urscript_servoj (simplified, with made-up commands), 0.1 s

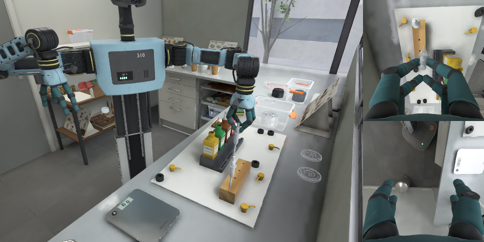R joints 99 93 -70 142 113 -108 18, 281 -302 363, 0 0 -100, 83 56 0, 112, tips 19 -66 131, 19 66 131, -19 66 131, -19 -66 131. L joints 86 56 -80 90 -93 96 -112, 519 300 275, 1 0 -100, -83 -56 -1, 8, tips 19 12 130, 19 -13 131, -19 -7 128, -19 5 128. Torso joints 881. Base. Camera 1114 -192 667, -82 35 -45, 39 92 0
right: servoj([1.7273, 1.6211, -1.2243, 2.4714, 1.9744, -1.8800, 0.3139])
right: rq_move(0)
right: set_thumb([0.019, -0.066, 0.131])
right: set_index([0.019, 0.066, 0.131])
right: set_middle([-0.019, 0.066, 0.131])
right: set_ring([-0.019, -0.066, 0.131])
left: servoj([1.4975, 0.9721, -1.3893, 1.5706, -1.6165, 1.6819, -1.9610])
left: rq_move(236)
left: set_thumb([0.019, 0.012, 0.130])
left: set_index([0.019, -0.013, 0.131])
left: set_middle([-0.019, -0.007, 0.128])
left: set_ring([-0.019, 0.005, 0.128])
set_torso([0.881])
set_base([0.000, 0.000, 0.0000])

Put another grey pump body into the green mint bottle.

right: servoj([1.7279, 1.6225, -1.2237, 2.4727, 1.9746, -1.8801, 0.3138])
left: servoj([1.5281, 1.1751, -1.3376, 1.8310, -1.5362, 1.7623, -2.0264])
left: rq_move(255)
left: set_thumb([0.019, 0.005, 0.127])
left: set_index([0.019, -0.001, 0.126])
left: set_middle([-0.019, -0.003, 0.127])
left: set_ring([-0.019, 0.001, 0.126])
set_base([0.000, 0.000, -0.0004])
